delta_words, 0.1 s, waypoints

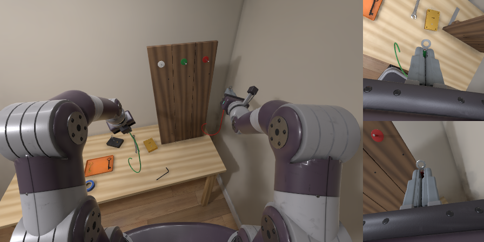R 211 387 581, 1 10 99, 96 28 -4, 6. L -249 524 484, -6 90 43, 85 -18 50, 6. Base. Camera 911, 0 70 72, 100 0 0

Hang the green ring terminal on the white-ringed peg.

R left 37 up 31 away 36 tipaway 1 ccw 9 tipright 10 close 5 L right 10 up 6 near 7 cw 1 close 6 B500499500
